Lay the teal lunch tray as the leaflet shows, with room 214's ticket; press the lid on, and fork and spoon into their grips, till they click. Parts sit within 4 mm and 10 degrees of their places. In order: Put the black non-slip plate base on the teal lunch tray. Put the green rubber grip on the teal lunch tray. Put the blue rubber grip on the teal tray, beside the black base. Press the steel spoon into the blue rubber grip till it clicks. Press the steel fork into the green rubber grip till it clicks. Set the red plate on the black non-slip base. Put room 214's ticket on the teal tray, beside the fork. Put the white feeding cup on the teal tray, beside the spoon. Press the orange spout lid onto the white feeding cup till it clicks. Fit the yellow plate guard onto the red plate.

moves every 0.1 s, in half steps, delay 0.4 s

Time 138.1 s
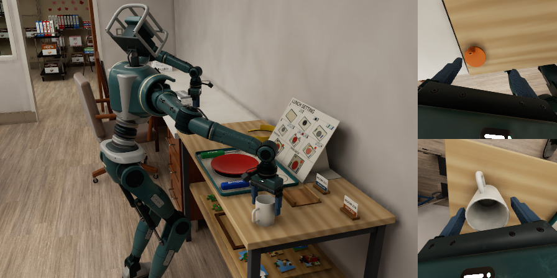C521 R547682544501600499435501576095e480609575 L479661790500600499488499401102e413581814

R500500500500500500495
hold
R500500500500500500495
hold
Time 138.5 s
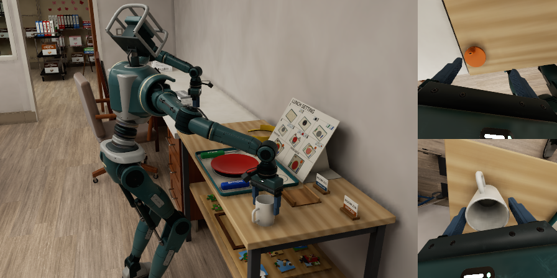C521 R547682544501600499435501576085e480609575 L479661790500600499488499401102e413581814

R500500500500500500495
hold
R500500500500500500495
hold
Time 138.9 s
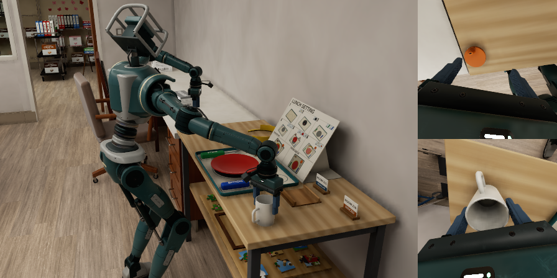C521 R547682544500600499435501576075e480609575 L479661790500600499488499401102e413581814

hold
hold
hold
R501492504500498500500 L495508504
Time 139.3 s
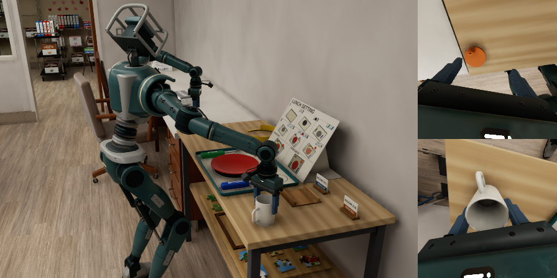C521 R547682544500600499435501576070e480609575 L479661790500600499488499401102e413581814

R504482511500494500500 L491518510500498500500
R509470535500486500500 L485532516500496500500
R517466562500478500500e488504496 L479546523500496500500e479540517
R526470586500468500500e499506498 L476558526499496498500
R533474603500460500500 L475564529501494497500
R535478611500456500500 L479558523e483536511
